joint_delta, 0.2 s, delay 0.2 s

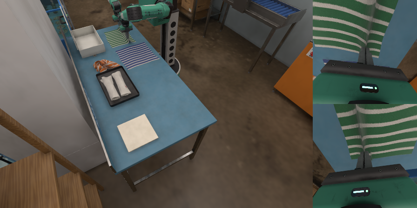R joints 100 43 -110 135 -93 76 3, 384 -149 44, -1 0 -100, 100 -1 -1, 2. L joints 110 26 -118 129 92 -64 7, 392 73 44, 0 -1 -100, -100 3 0, 2. Torso joints 536. Base. Camera 854 1535 967, -28 -53 -80, -88 48 -1

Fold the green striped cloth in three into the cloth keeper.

R550510542449592535416503 L545518542462591460439498 B500500500
